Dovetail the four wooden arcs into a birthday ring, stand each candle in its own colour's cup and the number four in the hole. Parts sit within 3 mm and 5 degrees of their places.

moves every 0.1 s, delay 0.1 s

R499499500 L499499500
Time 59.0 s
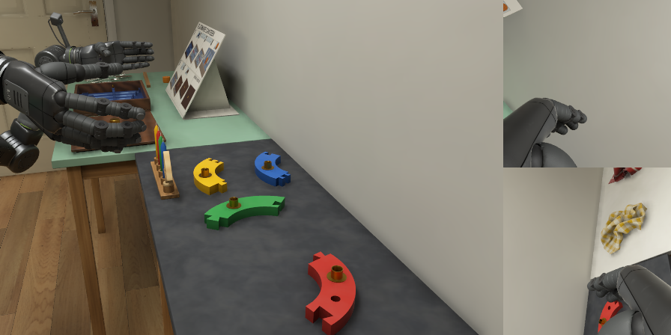C523 R459539400589509544539534414096t515488623i521606624m504606625r487607622l472604602e381543331 L425549551572491431431502428096t515512623i521394624m504394625r487393622l472396602e333622572

hold
Ri501500500r500489501l500498501
R499499499i502500500m501500500r500458494l502476507
Rm502500500r502436467l506446496
Rr503448447l507438468
Ri501500500r502476456l504462454
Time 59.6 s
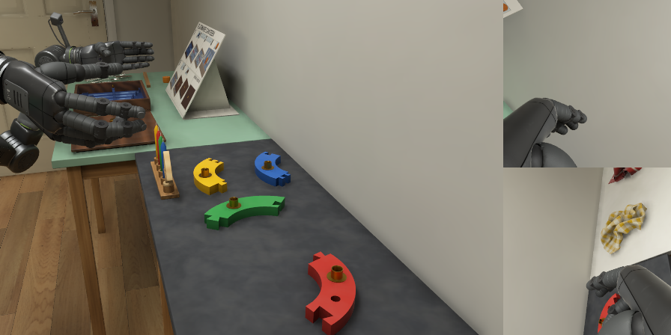C523 R459539400589509544539534414096t515488623i523605624m505606625r488551604l476564606e381543331 L425549551572491431431502428096t515512623i521394624m504394625r487393622l472396602e333622572

Rl502488462
Rl500500484
Rr500501495l501500494
Rr500500498l500500498
R499501501501499501500r500500498
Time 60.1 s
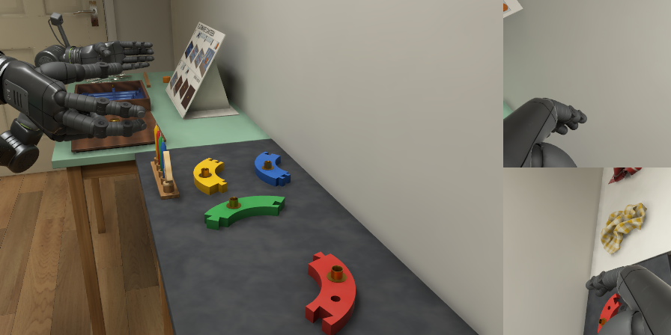C523 R459539400589509544539534414096t515488623i524605624m506606625r490540568l479538560e381543331 L425549551572491431431502428096t515512623i521394624m504394625r487393622l472396602e333622572

R500503502502498502500r500500498
R500506503503496504500r500500498e501504499
R500509505504495506500e500504498
R499511507505493509500e501505497
R498513510507491510500e503508496
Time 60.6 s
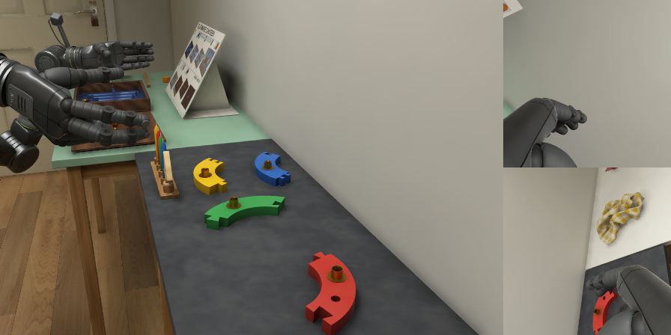C523 R460542402586512549541540418096t515488623i524605624m506606625r490540566l478539560e381545331 L425549551572491431431502428096t515512623i521394624m504394625r487393622l472396602e333622572

R498514513508490512500e504510495 L499499499
R496515516510488513500e505511495
R494515519512486514500e506513495
R491512522514484514500e506514493
R489510525516482515500e508516494
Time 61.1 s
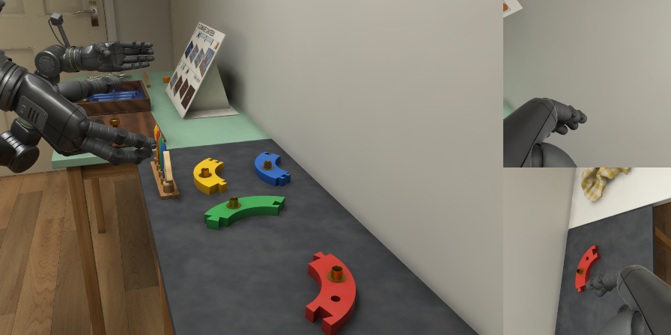C523 R458550410572519567545561434096t515488623i524605624m506606625r490540566l478539560e383549328 L425549551572491431431502428096t515512623i521394624m504394625r487393622l472396602e333622572

R486505528519481515500e509517494
R483500530522479515500e510519494
R480492530524478515500e511519494
R478485529526478514500e512519495
R477476528529478514500e514520496
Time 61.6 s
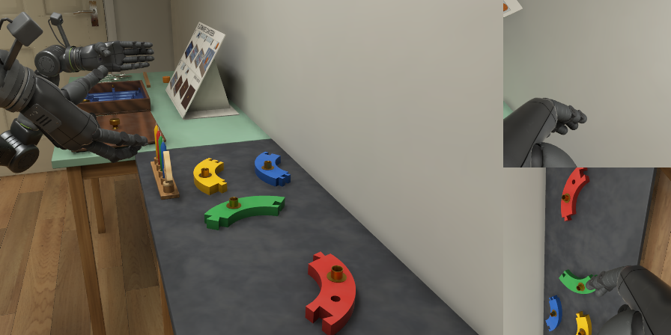C523 R450550425543505590542587475096t515488623i524605624m506606625r490540566l478539560e387557326 L425549551572491431431502428096t515512623i521394624m504394625r487393622l472396602e333622572

R478467524532479514500e515521497
R479458518535479515500e517522498
R483451511537480515500e518522499
R488444503539482515500e519521500
R495441495540485516500e521521501
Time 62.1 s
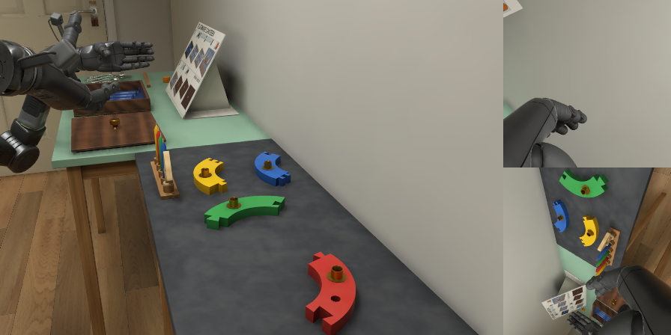C523 R440531435516460590519591537096t515488623i524605624m506606625r490540566l478539560e394566324 L425549551572491431431502428096t515512623i521394624m504394625r487393622l472396602e333622572

R504439486541487518500e522520503
R514441479540490520500e523519504
R524446473539492522500e523517506
R534453470537494524500e523515507
R543463469535496527500e524514509
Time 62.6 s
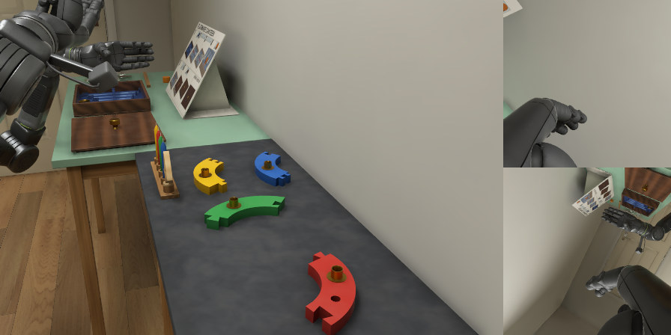C523 R446502425523417552486550586096t515488623i524605624m506606625r490540566l478539560e403575325 L425549551572491431431502428096t515512623i521394624m504394625r487393622l472396602e333622572

R551474471532498530500e526514511
R557485476527498532500e526512512
R560497483523498534500
R560508491518498535500
R557518500513497536500
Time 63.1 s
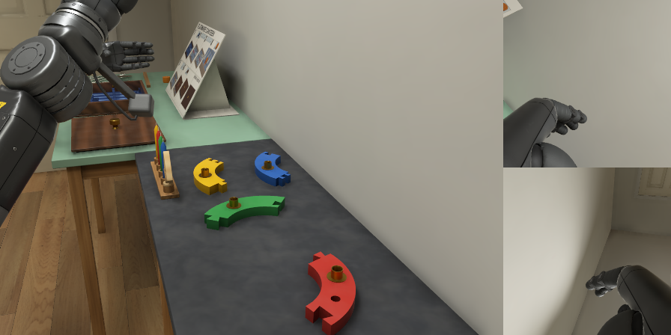C523 R473495411564424514472494596096t515488623i524605624m506606625r490540566l478539560e415580330 L425549551572491431431502428096t515512623i521394624m504394625r487393622l472396602e333622572

R553527510508495537500e525503516
R550536520504493539500e525500516
R548545528501492541500e526498519
R546555536497491544500e529496523
R543564544494489547500e532495529
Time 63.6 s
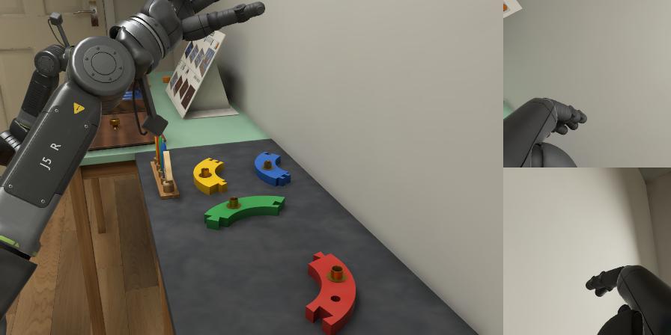C523 R500513418595474515477467591096t515488623i524605624m506606625r490540566l478539560e426581337 L425549551572491431431502428096t515512623i521394624m504394625r487393622l472396602e333621572

R536569549491488548500e534492535
R525568549489488547500e532490537
R511564547487488544500e529488538
R498558543486488540500e525488537
R488550540485487536500e521487536
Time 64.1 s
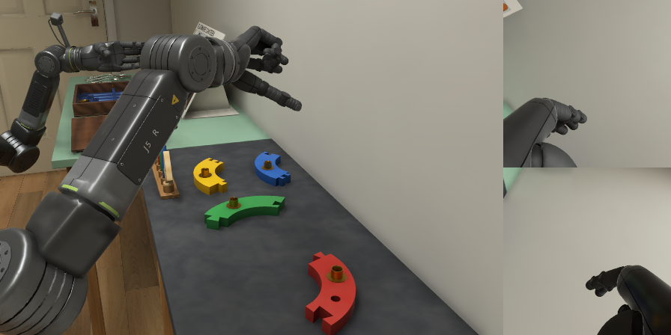C523 R513548441582549531485467593096t515488623i524605624m506606625r490540566l478539560e441577352 L425549551572491431431502428096t515512623i521394624m504394625r487393622l472396602e333622572

R480543536484486533500e519486537
R475534530485486529500e516486535
R472527524485487526500e513487533
R472520520486487523500e510486531
R472514516487488520500e508486529
